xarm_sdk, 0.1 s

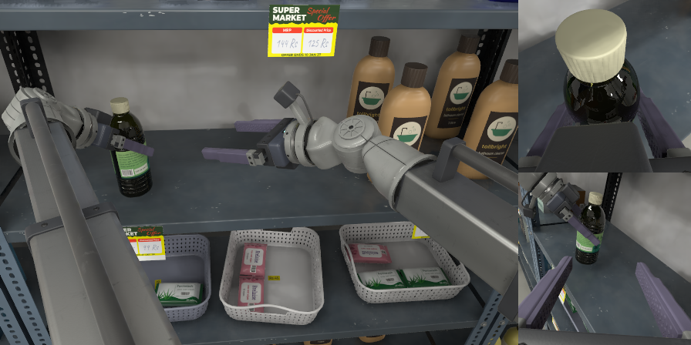R 783 229 196, 63 72 -29, 77 -62 12, 80. L 908 414 114, 66 -41 -64, -51 -86 2, 63. Camera 188 246 531, 82 -10 -56, -11 -99 2
right.set_servo_cartesian([782.8, 229.4, 195.7, 157.0, -71.4, 73.1])
right.set_gripper_position(850)
left.set_servo_cartesian([907.9, 414.2, 113.9, 178.3, -50.5, -29.7])
left.set_gripper_position(672)

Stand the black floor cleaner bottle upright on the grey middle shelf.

right.set_servo_cartesian([782.5, 229.2, 196.0, 157.0, -71.4, 73.1])
left.set_servo_cartesian([907.7, 415.9, 114.1, 180.0, -50.6, -30.9])
left.set_gripper_position(606)
